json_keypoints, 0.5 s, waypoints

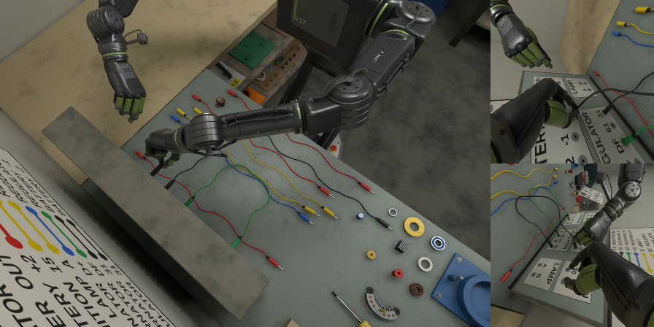R 634 -231 249, 65 0 -76, 0 100 0, 10, tips 15 29 124, 15 64 125, 6 44 74, -10 40 67, -21 39 59. L 666 -77 207, 57 -5 -82, 8 100 0, 0, tips 16 -38 123, 17 -54 125, 6 -44 70, -10 -40 62, -21 -39 56. Base. Camera 732 302 922, -26 -27 -93, -64 77 -5
{"right": {"points": [556.7, -230.8, 340.6, 634.3, -245.8, 249.0, 634.3, -216.1, 249.1], "thumb": [15.3, 29.1, 124.3], "index": [15.3, 64.1, 125.4], "middle": [6.3, 43.5, 74.0], "ring": [-9.5, 39.9, 66.5], "little": [-21.0, 39.4, 59.2]}, "left": {"points": [597.4, -71.3, 305.0, 666.9, -67.0, 206.8, 665.3, -86.9, 206.8], "thumb": [16.2, -38.3, 123.3], "index": [16.5, -54.2, 124.7], "middle": [6.4, -43.9, 70.1], "ring": [-10.1, -40.2, 61.8], "little": [-21.3, -39.3, 55.7]}, "base": [0.0, 0.0, 0.000]}

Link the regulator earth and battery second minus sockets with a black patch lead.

{"right": {"points": [557.5, -230.8, 340.2, 634.9, -245.7, 248.5, 635.0, -216.1, 248.5], "thumb": [15.5, 29.2, 124.2], "index": [15.1, 64.4, 125.5], "middle": [6.2, 43.4, 73.7], "ring": [-9.6, 39.8, 66.5], "little": [-21.5, 39.4, 58.4]}, "left": {"points": [616.6, -66.9, 304.8, 686.8, -62.3, 207.0, 685.3, -82.2, 207.1], "thumb": [15.5, -44.4, 121.5], "index": [17.8, -45.8, 121.9], "middle": [6.4, -44.0, 64.4], "ring": [-10.0, -41.4, 57.3], "little": [-20.9, -40.1, 52.7]}, "base": [-0.2, 0.0, 0.000]}
